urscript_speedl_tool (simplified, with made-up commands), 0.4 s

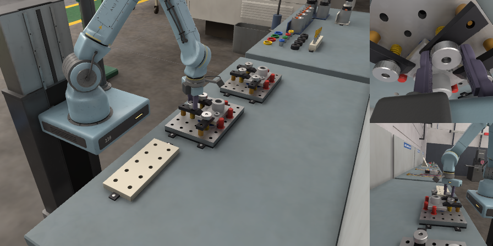R 38 576 977, 0 100 0, -38 0 92, 35. Base. Camera 667, 0 56 83, 100 0 0

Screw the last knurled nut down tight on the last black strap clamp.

speedl(in_tool([0.030, 0.013, 0.001, 0.00, -0.01, 1.91]), a=5)
rq_move(255)
set_base([0.000, 0.000, 0.000])
